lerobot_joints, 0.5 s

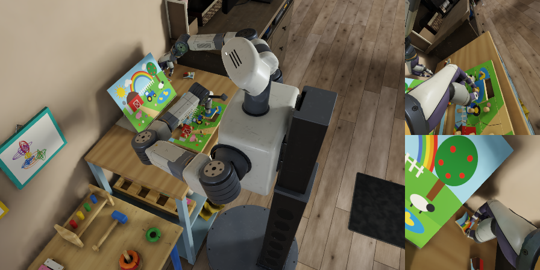R joints 78 61 -90 66 88 -39 2, 673 -479 67, 3 1 -100, 100 7 3, 9, tips 15 30 124, 15 64 126, 7 43 74, -10 40 66, -22 39 59. L joints 72 -13 -92 87 54 -57 30, 352 -303 71, 1 -3 -100, -25 97 -3, 1, tips 15 -35 124, 17 -57 125, 7 -45 63, -10 -42 56, -22 -42 51. Torso joints 583. Base. Camera -130 685 1108, 31 -59 -74, -91 -42 -5
{"right_j1.pos": 78.3, "right_j2.pos": 60.6, "right_j3.pos": -90.4, "right_j4.pos": 65.7, "right_j5.pos": 88.5, "right_j6.pos": -39.2, "right_j7.pos": 1.8, "right_grip.pos": 9, "right_thumb_x.pos": 15.1, "right_thumb_y.pos": 29.8, "right_thumb_z.pos": 124.3, "right_index_x.pos": 15.0, "right_index_y.pos": 63.7, "right_index_z.pos": 125.7, "right_middle_x.pos": 6.7, "right_middle_y.pos": 43.1, "right_middle_z.pos": 73.6, "right_ring_x.pos": -9.9, "right_ring_y.pos": 40.2, "right_ring_z.pos": 65.8, "right_little_x.pos": -21.7, "right_little_y.pos": 39.3, "right_little_z.pos": 59.1, "left_j1.pos": 71.7, "left_j2.pos": -13.4, "left_j3.pos": -92.0, "left_j4.pos": 87.2, "left_j5.pos": 53.7, "left_j6.pos": -56.6, "left_j7.pos": 30.4, "left_grip.pos": 1, "left_thumb_x.pos": 15.5, "left_thumb_y.pos": -34.5, "left_thumb_z.pos": 124.2, "left_index_x.pos": 16.5, "left_index_y.pos": -56.6, "left_index_z.pos": 125.2, "left_middle_x.pos": 6.9, "left_middle_y.pos": -44.6, "left_middle_z.pos": 63.0, "left_ring_x.pos": -10.0, "left_ring_y.pos": -42.2, "left_ring_z.pos": 56.1, "left_little_x.pos": -21.9, "left_little_y.pos": -41.7, "left_little_z.pos": 50.8, "t1.pos": 583.4, "forward.pos": 0.0, "left.pos": 0.0, "turn_left.pos": 0.0}

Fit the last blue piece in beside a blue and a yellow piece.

{"right_j1.pos": 77.7, "right_j2.pos": 55.1, "right_j3.pos": -90.8, "right_j4.pos": 57.5, "right_j5.pos": 87.1, "right_j6.pos": -37.6, "right_j7.pos": 4.1, "right_grip.pos": 9, "right_thumb_x.pos": 15.2, "right_thumb_y.pos": 29.6, "right_thumb_z.pos": 124.3, "right_index_x.pos": 14.8, "right_index_y.pos": 63.5, "right_index_z.pos": 125.7, "right_middle_x.pos": 5.8, "right_middle_y.pos": 43.4, "right_middle_z.pos": 73.0, "right_ring_x.pos": -10.1, "right_ring_y.pos": 40.1, "right_ring_z.pos": 65.5, "right_little_x.pos": -21.5, "right_little_y.pos": 39.3, "right_little_z.pos": 59.2, "left_j1.pos": 66.2, "left_j2.pos": -15.4, "left_j3.pos": -91.6, "left_j4.pos": 84.3, "left_j5.pos": 49.0, "left_j6.pos": -56.9, "left_j7.pos": 28.2, "left_grip.pos": 0, "left_thumb_x.pos": 17.0, "left_thumb_y.pos": -45.5, "left_thumb_z.pos": 121.1, "left_index_x.pos": 18.1, "left_index_y.pos": -45.9, "left_index_z.pos": 121.3, "left_middle_x.pos": 6.9, "left_middle_y.pos": -44.7, "left_middle_z.pos": 63.0, "left_ring_x.pos": -10.5, "left_ring_y.pos": -41.7, "left_ring_z.pos": 56.5, "left_little_x.pos": -21.5, "left_little_y.pos": -41.7, "left_little_z.pos": 50.7, "t1.pos": 583.7, "forward.pos": 0.0, "left.pos": 0.2, "turn_left.pos": 0.0}
